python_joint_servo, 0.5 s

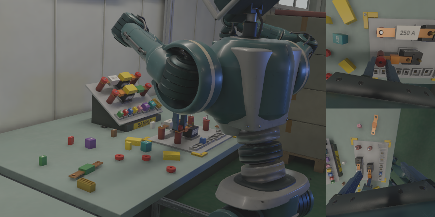R joints 120 73 -95 120 -70 106 -72, 348 -314 261, 0 0 -100, -85 -53 0, 110. L joints 109 -8 -116 91 -70 62 93, 362 -101 77, 1 0 -100, 5 -100 0, 29. Torso joints 372. Base. Camera -612 906 480, 71 -67 -24, -67 -74 7
right.servo_j([2.101, 1.273, -1.666, 2.093, -1.229, 1.846, -1.265])
right.gripper.move(0.110)
left.servo_j([1.905, -0.146, -2.029, 1.589, -1.214, 1.089, 1.616])
left.gripper.move(0.029)
torso.move(0.372)
base.move(0.000, 0.000, 0.000)

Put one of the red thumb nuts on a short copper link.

right.servo_j([2.101, 1.275, -1.666, 2.093, -1.229, 1.846, -1.267])
left.servo_j([1.812, -0.114, -1.940, 1.576, -1.320, 1.188, 0.587])
left.gripper.move(0.000)
